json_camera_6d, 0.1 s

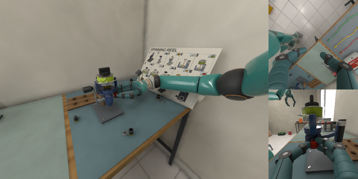R -70 20 378, -81 28 -51, -58 -36 73, 13, tips 0 -15 144, 12 13 145, -12 16 146. L -367 34 -213, 0 90 44, -98 -10 19, 47, tips 0 27 145, 12 -26 147, -12 -48 147. Base. Head -46 26. Camera 272, 0 -90 -43
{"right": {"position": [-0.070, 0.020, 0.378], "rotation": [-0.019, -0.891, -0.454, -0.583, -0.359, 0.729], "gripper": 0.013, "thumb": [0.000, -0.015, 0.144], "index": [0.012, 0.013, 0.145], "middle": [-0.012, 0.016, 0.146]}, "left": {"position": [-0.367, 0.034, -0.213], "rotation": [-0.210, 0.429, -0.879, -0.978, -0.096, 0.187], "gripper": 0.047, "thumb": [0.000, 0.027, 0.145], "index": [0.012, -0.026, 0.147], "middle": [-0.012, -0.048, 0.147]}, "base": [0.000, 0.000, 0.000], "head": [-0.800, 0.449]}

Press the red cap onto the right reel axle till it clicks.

{"right": {"position": [-0.075, 0.022, 0.375], "rotation": [-0.019, -0.891, -0.454, -0.582, -0.360, 0.729], "gripper": 0.000, "thumb": [0.000, 0.015, 0.127], "index": [0.012, -0.008, 0.136], "middle": [-0.012, -0.008, 0.135]}, "left": {"position": [-0.368, 0.034, -0.213], "rotation": [-0.210, 0.429, -0.879, -0.978, -0.096, 0.187], "gripper": 0.047, "thumb": [0.000, 0.027, 0.145], "index": [0.012, -0.025, 0.147], "middle": [-0.012, -0.048, 0.147]}, "base": [0.000, 0.000, 0.000], "head": [-0.799, 0.449]}
